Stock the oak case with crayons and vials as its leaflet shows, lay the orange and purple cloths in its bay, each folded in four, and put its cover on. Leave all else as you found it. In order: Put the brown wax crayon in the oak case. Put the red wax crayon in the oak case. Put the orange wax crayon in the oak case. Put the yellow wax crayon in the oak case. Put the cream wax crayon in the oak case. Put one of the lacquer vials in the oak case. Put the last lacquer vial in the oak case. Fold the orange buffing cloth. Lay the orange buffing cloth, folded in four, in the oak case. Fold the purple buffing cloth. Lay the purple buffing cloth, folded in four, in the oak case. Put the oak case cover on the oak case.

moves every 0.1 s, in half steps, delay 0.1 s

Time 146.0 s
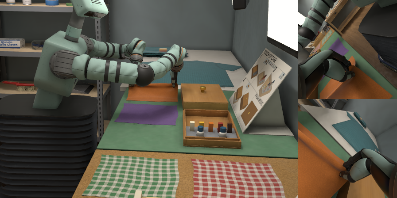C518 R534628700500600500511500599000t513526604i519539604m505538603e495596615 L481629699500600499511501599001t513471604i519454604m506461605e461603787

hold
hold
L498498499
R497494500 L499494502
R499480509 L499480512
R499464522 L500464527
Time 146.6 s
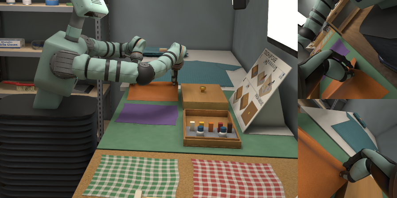C518 R534627700500600500511500599000t513526604i519539604m505538603e495594616 L482627699500600499511501599000t513470604i519455604m504461605e461602787

R501448533 L500450542
R502438538 L502440550
R501436540 L505436552
R500442534 L504442547
R500468507 L500468517
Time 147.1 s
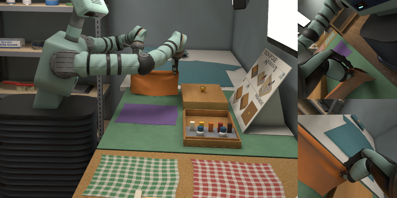C518 R535614709499600500511500599000t513526604i519539604m505538603e495585627 L483613711500600499511501599000t513470604i520455604m504461605e454591794

R496496478 L497498483
R497516456 L496518461
R495528448 L494526449
R493530444 L492528445
R490528441e503522441 L489528443
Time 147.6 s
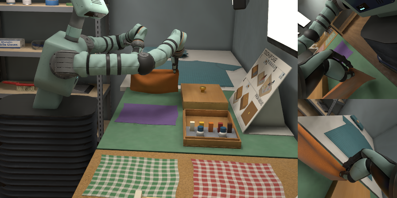C518 R535613704500600501512499599000t513526604i519539604m505538603e496586621 L483613707499600499511501599000t513470604i520455604m504461605e457591792

R490530441 L490530441
R491534443 L491534443
R494540447 L492540445
R494542449 L492542448
R493542451 L492542453
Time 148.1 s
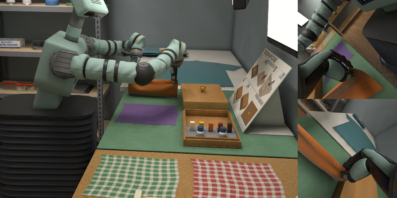C518 R533623690500600501512499599000t513526604i519539604m505538603e495593605 L481623692499600500511500599000t513470604i520455604m504461605e467599782

R492540455 L491540457e518546464
R493538458 L492538460
R493536461 L493536461
R495532465 L495532465
R496526471 L493526471
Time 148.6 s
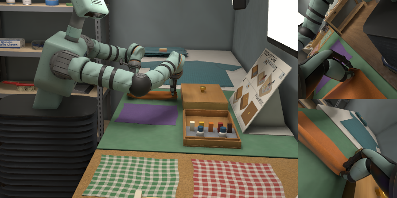C518 R531635677500600501512499599000t513526604i519539604m505538603e491602592 L480636680499600500511500599000t513470604i520455604m504461605e473610771

R495514482 L494514484
L496504495
hold
hold
hold
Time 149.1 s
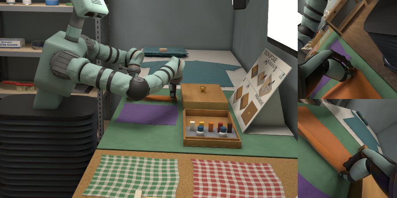C518 R531638674500600501511499599000t513526604i519539604m505538603e490603590 L479639677500600499511501599000t513470604i520455604m504461605e473612769

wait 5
R498498499t500508498i499497499m500499500 L497496498t501494498i500499500m501505497
R498496496t500501500i502507502m501509502 L496496495t500505500i501490502m502492501
R499496492t500490501i502519502m501519502 L497496493t500520501i501477502m502476501
R497496490t499484501i502528501m500527501 L497496490t499526500i500473501m501467500
R496494488i500520500m500522501 L496494488t499522500i500480499m500475499
